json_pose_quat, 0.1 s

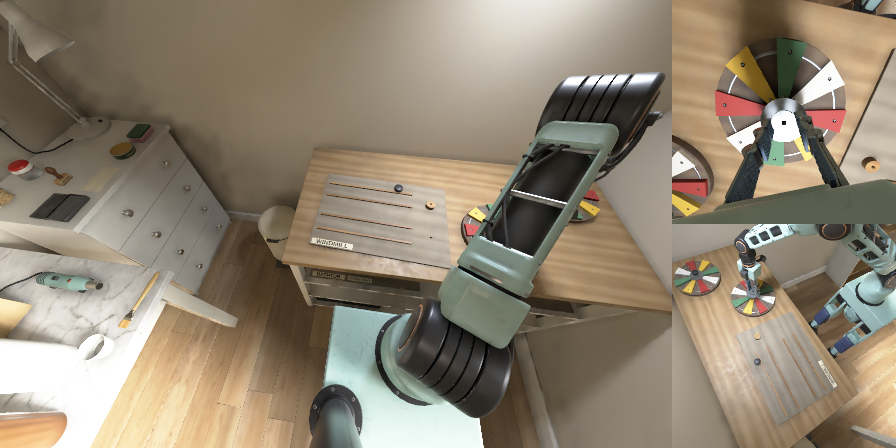R 481 -387 870, -1 0 -100, -42 91 0, 38. Base. Camera -11 144 1507, 53 8 -84, 14 -99 0
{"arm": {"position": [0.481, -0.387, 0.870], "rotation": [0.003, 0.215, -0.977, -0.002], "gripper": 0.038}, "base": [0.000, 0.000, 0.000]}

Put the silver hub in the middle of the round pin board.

{"arm": {"position": [0.481, -0.394, 0.862], "rotation": [0.003, 0.211, -0.977, 0.002], "gripper": 0.001}}
